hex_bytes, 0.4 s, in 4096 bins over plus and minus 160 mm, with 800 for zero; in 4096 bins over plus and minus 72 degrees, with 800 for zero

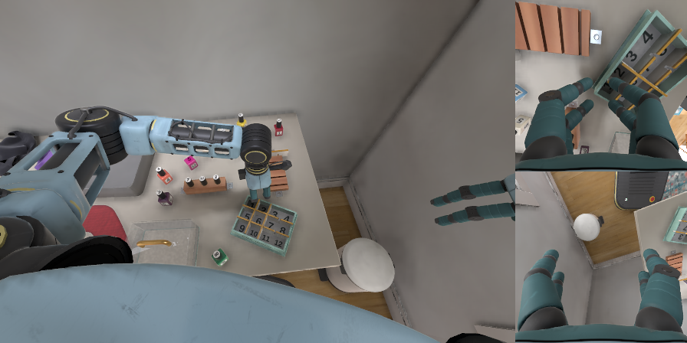R 389 349 114, 0 100 0, -97 0 23, 112, tips 19 -66 131, 19 66 131, -19 66 131, -19 -66 131. L -10 552 277, 0 100 2, 20 2 -98, 21, tips 19 18 131, 19 -19 131, -19 -19 131, -19 19 131. Base. Camera 644, -2 85 53, 100 2 0

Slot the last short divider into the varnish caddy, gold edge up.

8008008008008008000008008008008008008008008008008008008008635CC7CC7F4815C9DD01800800800800800800800800800800800800800800800
